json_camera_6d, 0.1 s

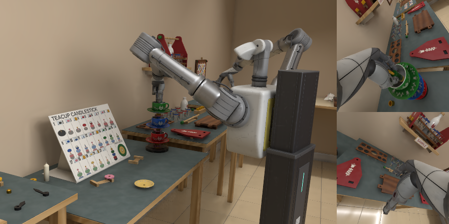R 353 -140 2125, -5 98 18, -76 -16 63, 104, tips 9 -10 133, 25 112 135, 7 113 135, -11 113 131. L -51 -63 1879, -6 98 18, 7 18 -98, 15, tips 16 -35 134, 26 -67 135, 6 -66 134, -11 -45 62. Base. Camera 570, 5 -98 -19
{"right": {"position": [0.353, -0.140, 2.125], "rotation": [-0.646, 0.108, -0.756, -0.762, -0.155, 0.629], "gripper": 0.104, "thumb": [0.009, -0.010, 0.133], "index": [0.025, 0.112, 0.135], "middle": [0.007, 0.113, 0.135], "ring": [-0.011, 0.113, 0.131]}, "left": {"position": [-0.051, -0.063, 1.879], "rotation": [0.996, 0.049, 0.076, 0.066, 0.182, -0.981], "gripper": 0.015, "thumb": [0.016, -0.035, 0.134], "index": [0.026, -0.067, 0.135], "middle": [0.006, -0.066, 0.134], "ring": [-0.011, -0.045, 0.062]}, "base": [0.000, 0.000, 0.000]}

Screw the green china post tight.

{"right": {"position": [0.353, -0.140, 2.126], "rotation": [-0.646, 0.107, -0.756, -0.762, -0.155, 0.629], "gripper": 0.104, "thumb": [0.009, -0.010, 0.133], "index": [0.025, 0.112, 0.135], "middle": [0.007, 0.113, 0.135], "ring": [-0.011, 0.113, 0.131]}, "left": {"position": [-0.049, -0.060, 1.881], "rotation": [0.940, 0.113, -0.322, -0.337, 0.156, -0.928], "gripper": 0.000, "thumb": [0.019, -0.065, 0.121], "index": [0.023, -0.051, 0.129], "middle": [0.006, -0.054, 0.128], "ring": [-0.011, -0.045, 0.061]}, "base": [0.000, 0.000, 0.000]}
